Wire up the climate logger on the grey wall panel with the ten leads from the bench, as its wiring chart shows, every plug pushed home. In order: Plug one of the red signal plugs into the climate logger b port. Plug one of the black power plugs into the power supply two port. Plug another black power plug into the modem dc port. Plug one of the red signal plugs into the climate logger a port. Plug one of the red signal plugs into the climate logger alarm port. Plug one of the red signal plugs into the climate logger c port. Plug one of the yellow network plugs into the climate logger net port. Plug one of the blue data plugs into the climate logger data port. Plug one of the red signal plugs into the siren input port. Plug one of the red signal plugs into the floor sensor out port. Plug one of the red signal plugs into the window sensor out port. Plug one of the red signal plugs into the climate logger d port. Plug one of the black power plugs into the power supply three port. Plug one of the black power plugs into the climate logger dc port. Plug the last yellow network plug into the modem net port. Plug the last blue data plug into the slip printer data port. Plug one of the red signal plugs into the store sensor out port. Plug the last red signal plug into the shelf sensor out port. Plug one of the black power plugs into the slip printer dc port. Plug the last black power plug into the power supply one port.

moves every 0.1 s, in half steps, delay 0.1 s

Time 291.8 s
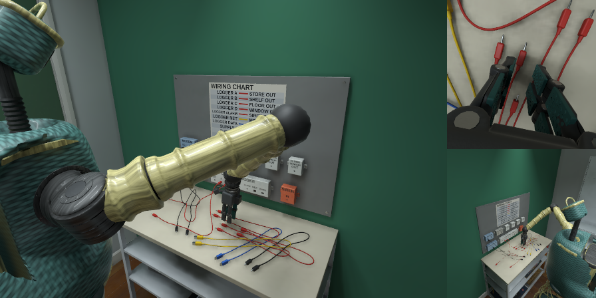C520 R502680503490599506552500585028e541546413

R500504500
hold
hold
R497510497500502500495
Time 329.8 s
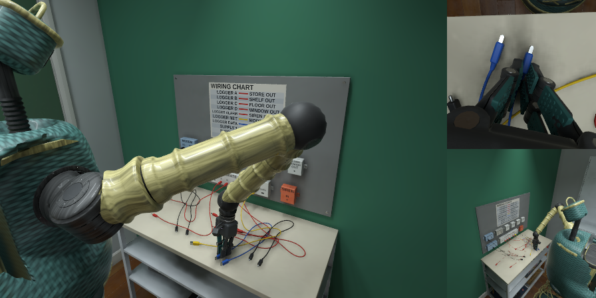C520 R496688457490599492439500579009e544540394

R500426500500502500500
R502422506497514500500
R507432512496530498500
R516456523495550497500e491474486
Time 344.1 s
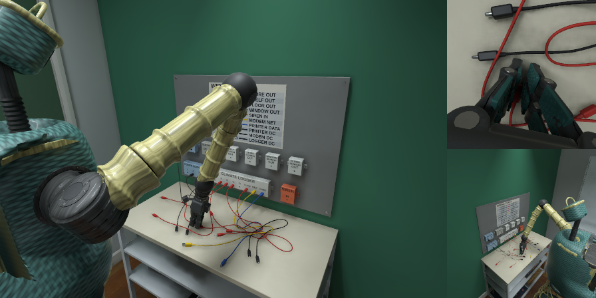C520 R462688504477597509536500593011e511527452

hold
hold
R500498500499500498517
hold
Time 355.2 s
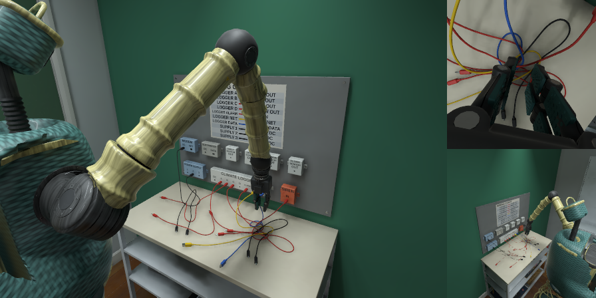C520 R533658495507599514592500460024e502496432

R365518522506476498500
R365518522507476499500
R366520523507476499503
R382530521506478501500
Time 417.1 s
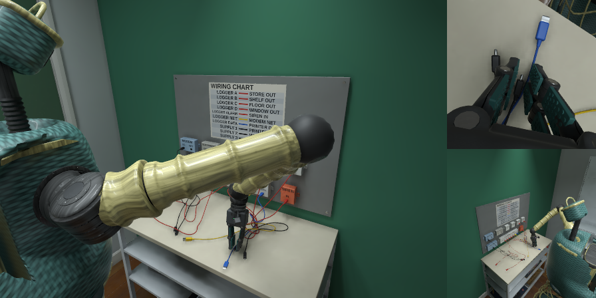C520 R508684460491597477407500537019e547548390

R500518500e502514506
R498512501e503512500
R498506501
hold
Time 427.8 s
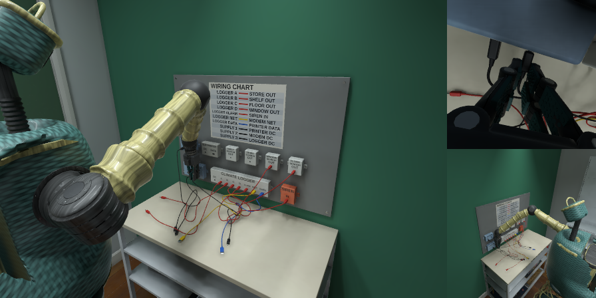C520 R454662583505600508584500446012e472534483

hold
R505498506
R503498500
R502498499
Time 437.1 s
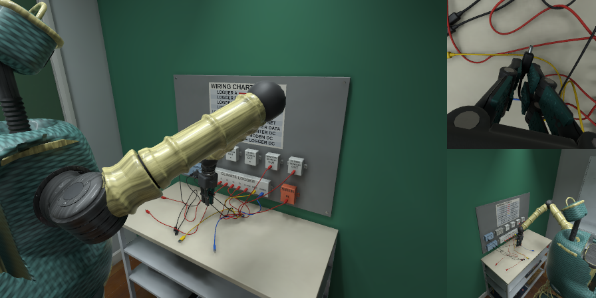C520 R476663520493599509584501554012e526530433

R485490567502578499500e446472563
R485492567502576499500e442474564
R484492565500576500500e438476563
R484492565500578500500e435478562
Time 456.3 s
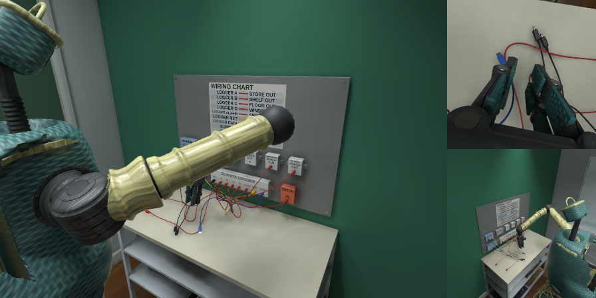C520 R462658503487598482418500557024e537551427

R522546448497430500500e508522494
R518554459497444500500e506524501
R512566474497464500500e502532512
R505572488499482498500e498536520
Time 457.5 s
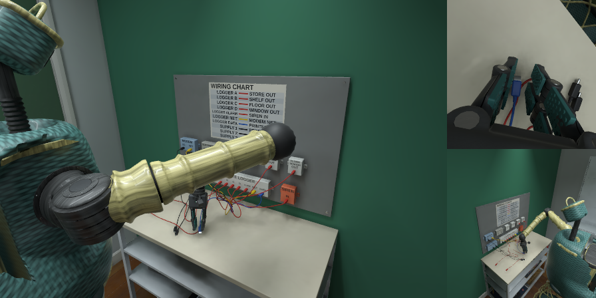C520 R467681492499598479400500507024e538562430

R494502539531486500500
R492502546538482499504e510506481
R494504539534486500500
R495504525523492502500
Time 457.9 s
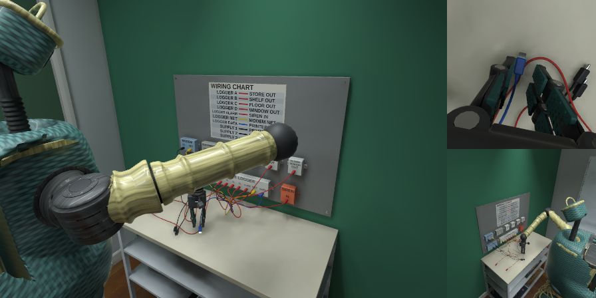C520 R466682501500600502400500496028e539562427

R497502513511496501500
hold
hold
hold
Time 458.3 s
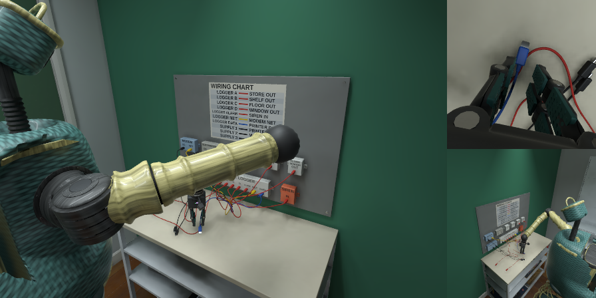C520 R466682502500600507400500494028e540563426

R503506500504500499497
R506512501508500501496
R507518499508500501500
R509520498508498501500
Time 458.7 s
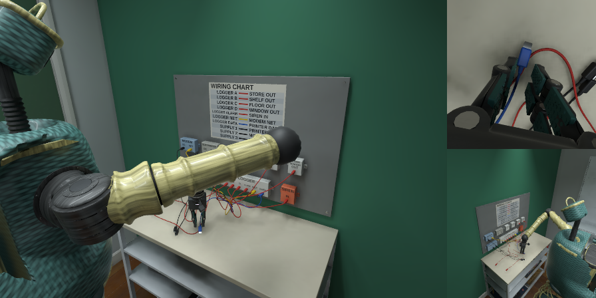C520 R467684502499599511400500494024e541564424

R504518499506498501500
R500512500503500500500
hold
hold
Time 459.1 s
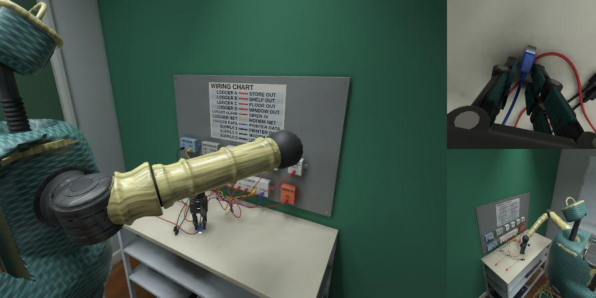C520 R468687502499599514400500494024e541566423

R500500500
hold
R500500500500500500476
R500498500
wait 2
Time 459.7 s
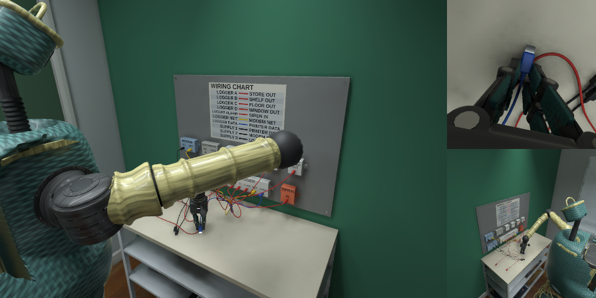C520 R468687502499599514400500494015e541566423

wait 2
R498498501
R498490501e502500496
R500482500e502494493
R499472498e502484490
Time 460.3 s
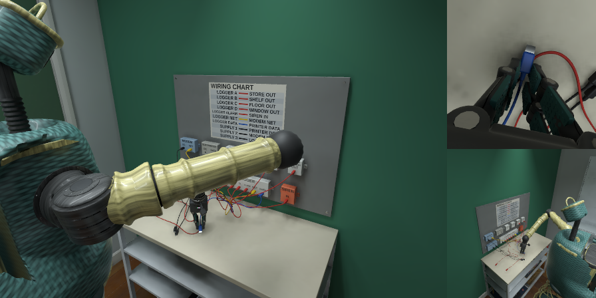C520 R468685502499599514400500494015e542565422

R498462501e503480487
R498466501
R500478500
R500490500
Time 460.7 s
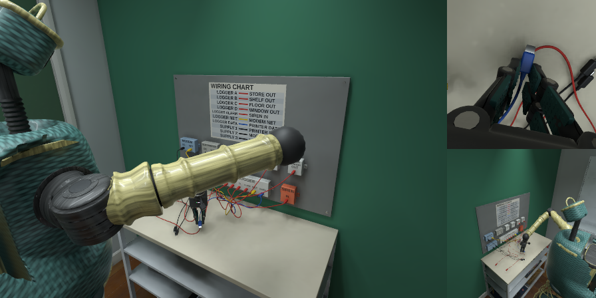C520 R468679502499599514400500494015e542562420

hold
hold
R498494504499512498500
R499486508497526500500
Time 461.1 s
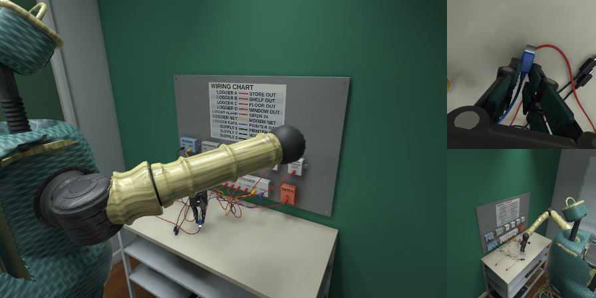C520 R468678502500599514400500497015e542561421

R500476518496544501500e491492518
R501466526494560502500e488492523
R500462531493570501500e488488526
R500460531494576502500e485486526
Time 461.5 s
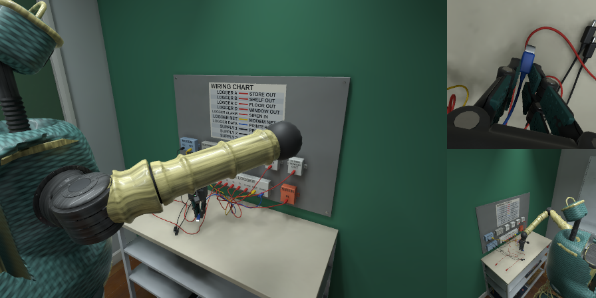C520 R468671507504600509408500538015e540559425

R501458533493576504500e487482522
R500458531494576505500e487488522
R499460533495576507500e490488516
R499460533497576505500e492484512
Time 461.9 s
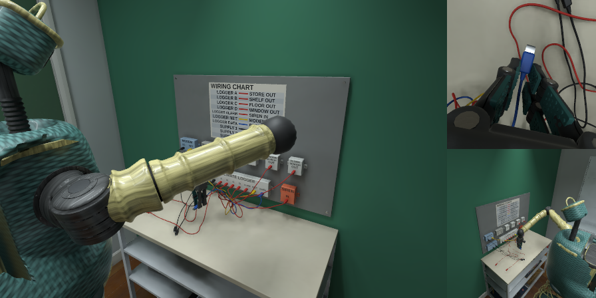C520 R468662515503600502444500583015e537556429

R500458531497576505500e492482509
R500458531498578507500e492486509
R499460533499576508500e494486505
R500460534499576508500e496482501
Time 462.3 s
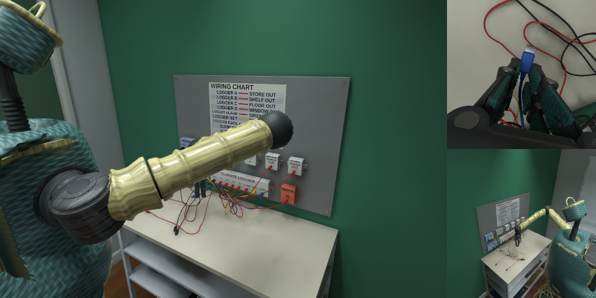C520 R468653521498600500499500600015e535552431

R501458533501576507500e494482502
R498458533504576507500e494478499
R498460533505576506500e495474497
R500458531505576506500e493474498
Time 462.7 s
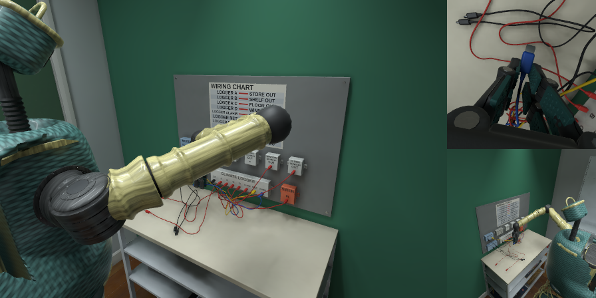C520 R468644529494600504554500584015e534547431

R501458533505576506500e492472499
R500458534507578505500e488468502
R500460534507578505500e485464504
R498460533508576504500e482460507
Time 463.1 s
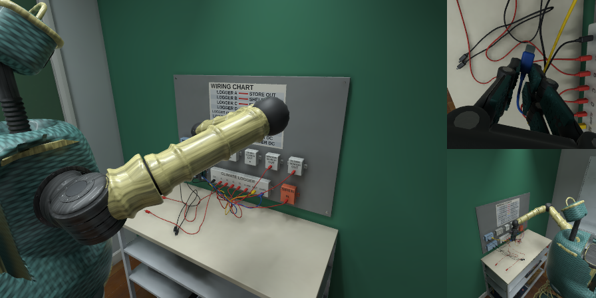C520 R468636536495599512592500540015e531541432

R498458533508576501500e478458511
R501458533508576501500e473454515
R501460533507576499500e467452520
R503460534507576499500e462452524
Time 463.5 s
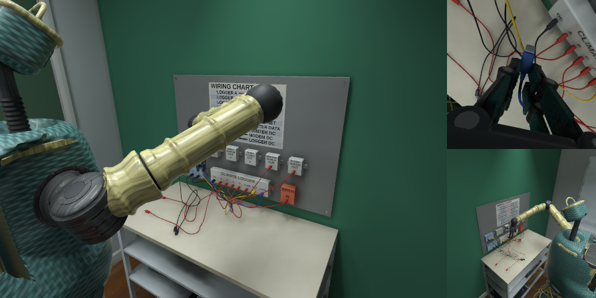C520 R469627543503598519599500484015e525531435

R507468536506566498500e463462528
R513478541506550498500e468476530
R523496549504530499500e476496530
R530508551502514499500e486514530
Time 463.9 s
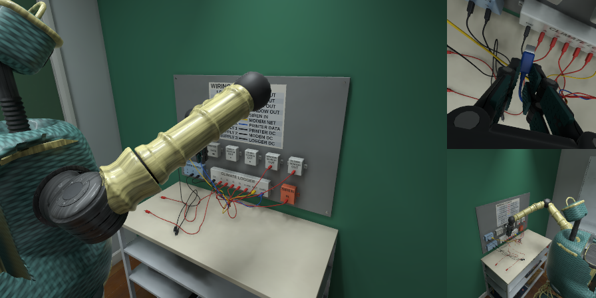C520 R472622552511597519585500448015e519526441

R525512539
R516508526
R506502510
R500500503
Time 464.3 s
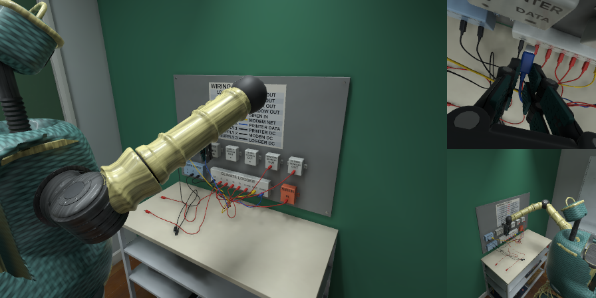C520 R476624559512597519584500446015e517528445

hold
hold
R499500511500502500500
R500498521
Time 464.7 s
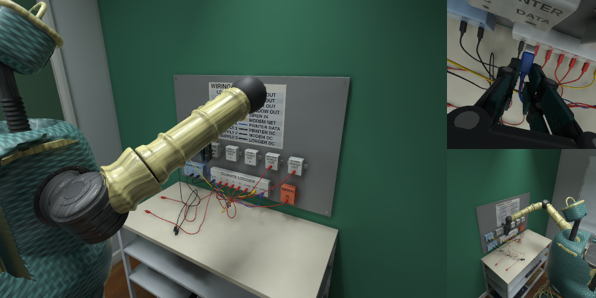C520 R476624559512597519584500446015e517528446

R501500526
R506500526
R509500521e499514511
R510500518
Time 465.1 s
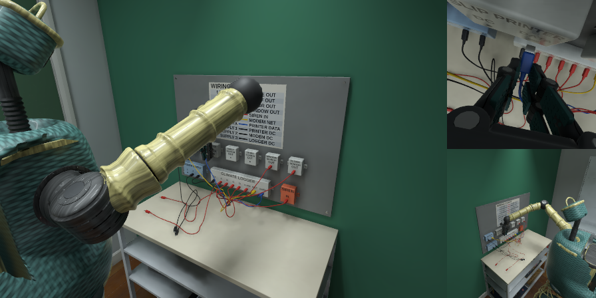C520 R477624565512597519584500446015e515530449

R509500514
R507500512
R506500510
hold
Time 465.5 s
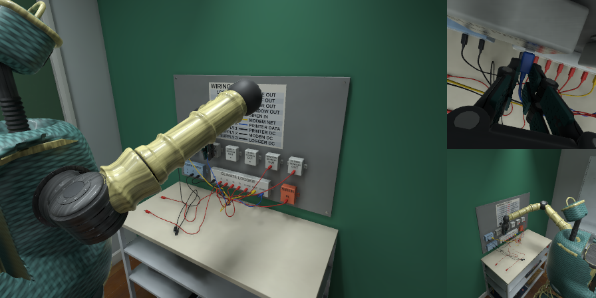C520 R478624566512598519584500446015e515531450

hold
R510502515506502498500
R514502523509502495500
R514502520
hold
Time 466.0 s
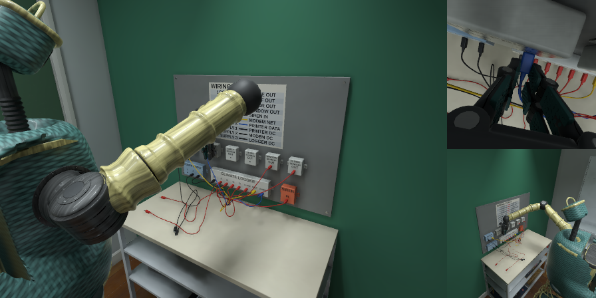C520 R478624567514597521584500445015e514531451

R508500509500500500500
R504498502498498501500
R503498500498498501500
hold
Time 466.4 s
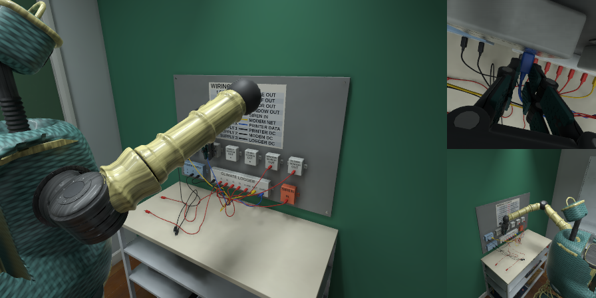C520 R478624567512597519584500446015e514531450

hold
R501500502500502500510
hold
R500500500
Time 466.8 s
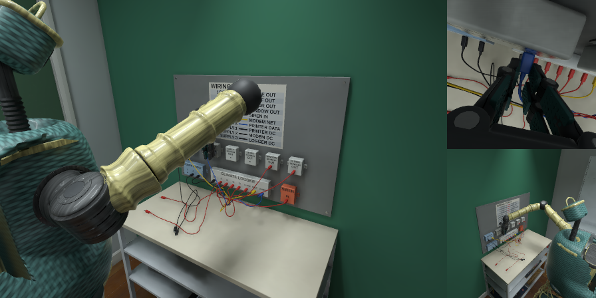C520 R478624567512597519584500445025e514531451

hold
hold
hold
hold
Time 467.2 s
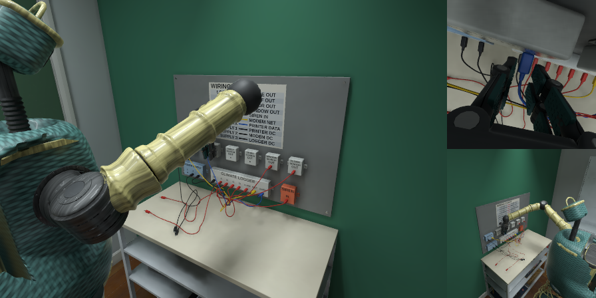C520 R478624567512597519584500445025e514531450

R496494495
R491486486e505494488
R479476468e509484477
R464472447500498500500e510472468
R445476428500494500500e510464463
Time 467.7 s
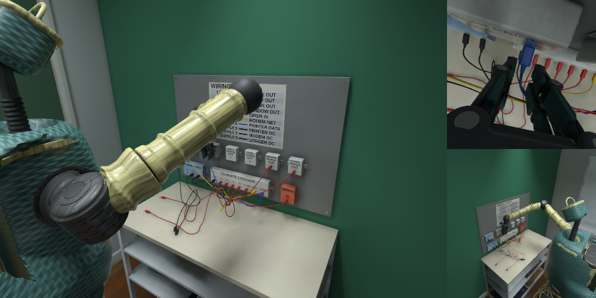C520 R475621562512597519584500445025e516527446

R431490420500486500500e510472465
R416518434497468500500e506492485
R406546453494452502500e502518512
R399568470494438502500e497538531
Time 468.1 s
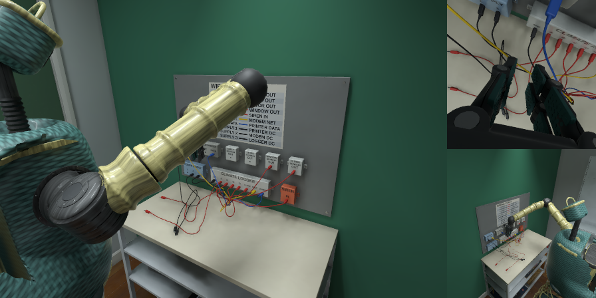C520 R459621547509597521592500461025e517525443

R396578478494430502500e493550545
R393582478493426501500e487556553
R394580479494426499503e481558558
R394582479496428501500e475560560
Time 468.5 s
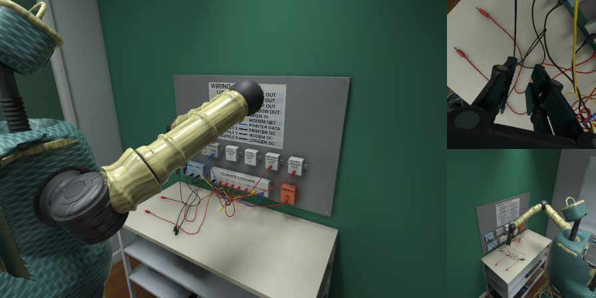C520 R437638542499598518599499512026e514536454

R394580479496428501500e470562561
R394580479496428498500e460562565
R397578479496428498500e451560567
R407580482496434498500e450560562
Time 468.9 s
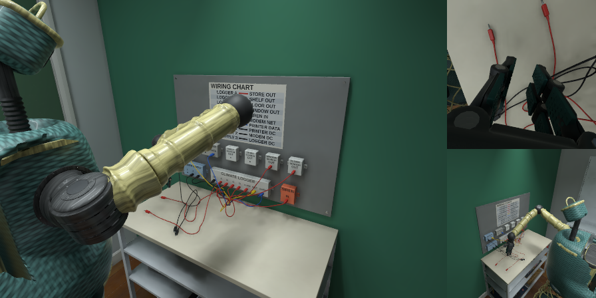C520 R414656538492599511579500562028e505549468

R423582486497446497500e452560555
R451584491499464498500e462558542
R476578499500482500500e476552528
R494558502501494502500e489540515
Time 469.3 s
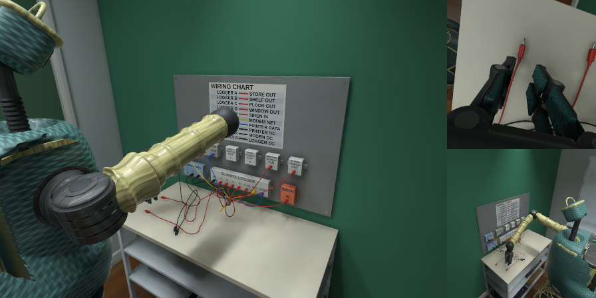C520 R400674535490599506552500585028e496561478

R501538502e495522507
R500518500e501514502
Re498504501
hold
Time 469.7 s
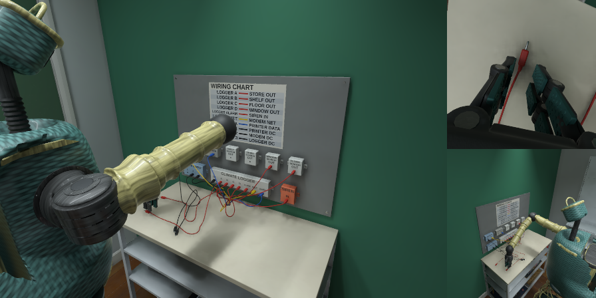C520 R400681535490599506551500586028e496565479

hold
R500510500500500500495
R499522498500500500493
R497532497e497522505
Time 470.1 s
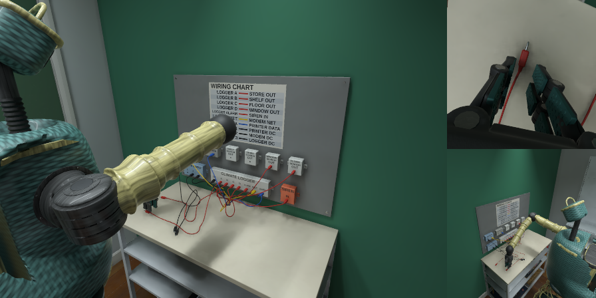C520 R400682535490599506551500586022e495566479

R499534498e497526505
R499528498e498522504
R499516498
R500506500
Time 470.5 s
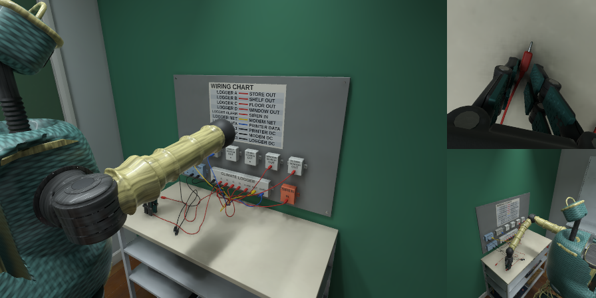C520 R399689535490599506551500586021e495570480

hold
hold
R500504500500500500490
R500502500500500500490
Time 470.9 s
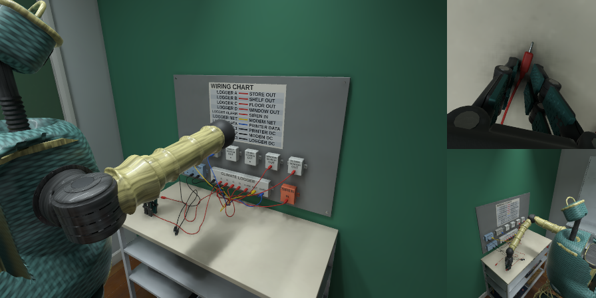C520 R399689535490599506551500586021e495570480

R500502500500500500491
R500502500500500500494
R500502500500500500494
R500502500500500500494
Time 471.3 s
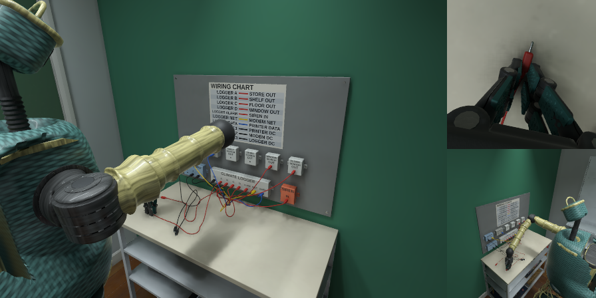C520 R399689535490599506551500586011e494570480

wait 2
R500492500
R500478500
R500450500e509468489
R504426499500502500500e513454484
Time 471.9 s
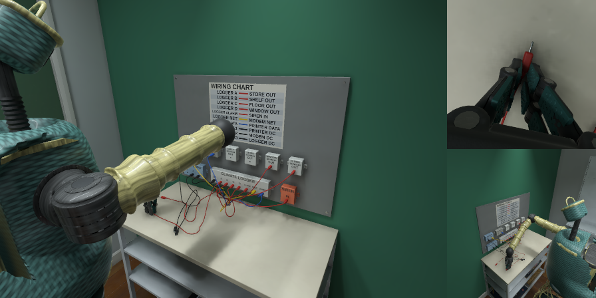C520 R399686535490599506551500586011e495566479

R522414495500508500500e528446471
R543412493500518500500e539440459
R573424488498530501500e556444443
R601438483497538500500e564450431
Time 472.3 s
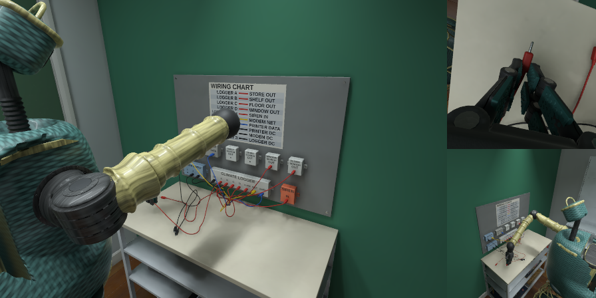C520 R406667534490599508559500580011e504554470

R615448482497544500500e570456421
R617450481500546500500e569460417
R617450481500546500500e563460413
R618450482499546498500e558464413
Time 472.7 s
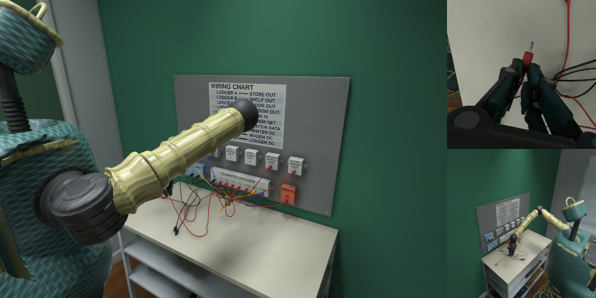C520 R431656530493599510582500557011e519544452

R618450482499546498500e552468412
R618450482499548498500e548468413
R617450481499548498500e543470412
R617450481497546500500e536474415
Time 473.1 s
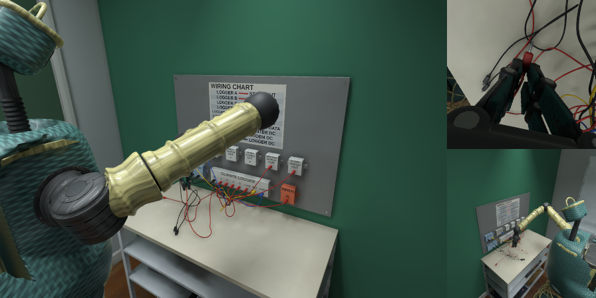C520 R456645526497599512597500525011e530538432

R618450482497546500500e533476415
R620450481499548498500e529480419
R620450481499548498500e524482423
R618450482499546498500e519482426
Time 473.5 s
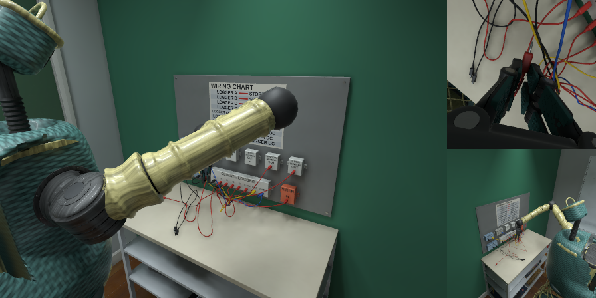C520 R482634522500599512599501490011e537534414

R617450481499546498500e516484432
R616452483499546498500e512488440
R605460495499540498500e508492460
R593474508499532498500e503496485
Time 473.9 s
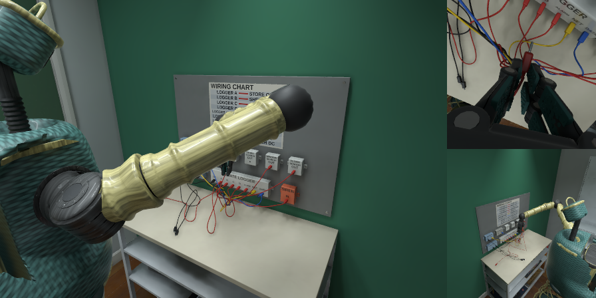C520 R507623518504599511590501457011e540532401

R571492529499520498500e499502511
R550506544e494508531
R531510540500502497500e494508534
R517508527e497508521
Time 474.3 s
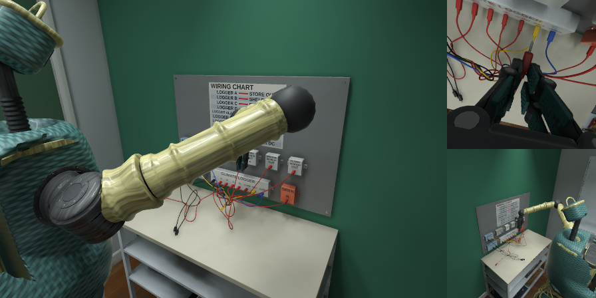C520 R521622524505599509585501447011e539533405

R506502513
hold
hold
hold
